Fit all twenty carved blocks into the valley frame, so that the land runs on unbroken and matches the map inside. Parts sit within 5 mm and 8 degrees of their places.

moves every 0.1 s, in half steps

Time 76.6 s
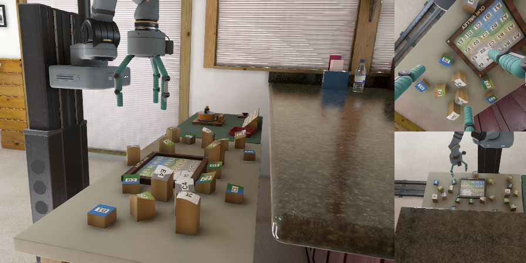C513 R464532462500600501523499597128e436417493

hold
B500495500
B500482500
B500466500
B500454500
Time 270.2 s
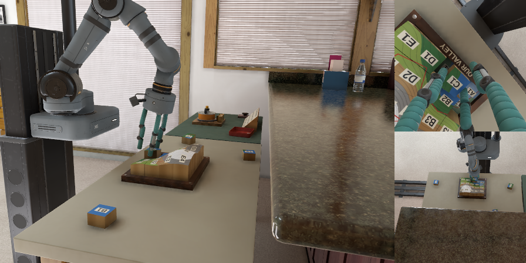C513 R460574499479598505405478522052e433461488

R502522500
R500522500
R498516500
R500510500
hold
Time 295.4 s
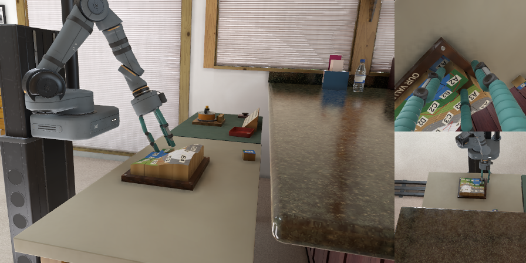C513 R472576518545589489523500597060e413461506

R518498498500500496500e522496498
R525500494e524498496
R523500494e520502498
R516500495e512502499
R510500497e506500499
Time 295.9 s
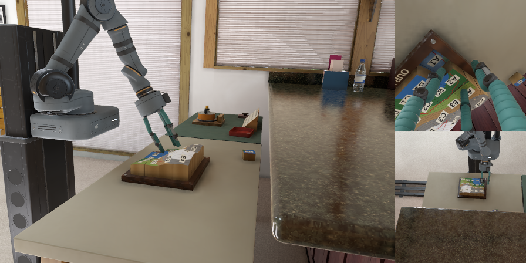C513 R477576517547588489523500597060e418461506

hold
hold
hold
R496496502
R494492503
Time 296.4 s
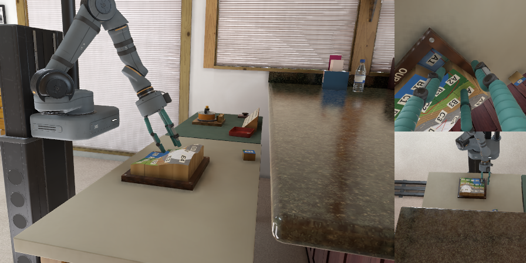C513 R477575517547588489523500597060e418460505

R496482502
R502468500
R514446501496492504500
R526436502491484507507
R549454508487468515500
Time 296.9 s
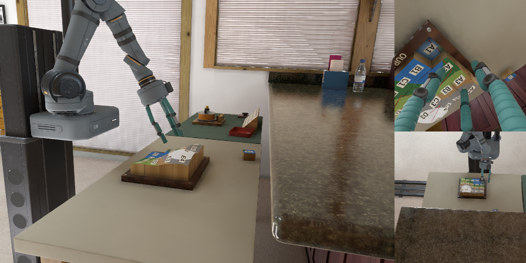C513 R480565517545589490517503599060e417455500

R569476512482456520500
R581490513480448520500
R583496512480444520500
R583498510482442520500
R585502512482440520500
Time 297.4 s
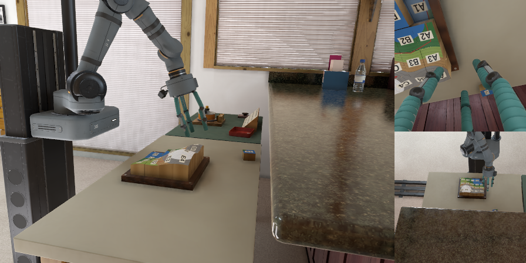C513 R502562522529596494463517591067e441457505

R591508512484434519500
R595510513486432519500
R603518511488426521500
R613532514490418523500
R613540516494418522500
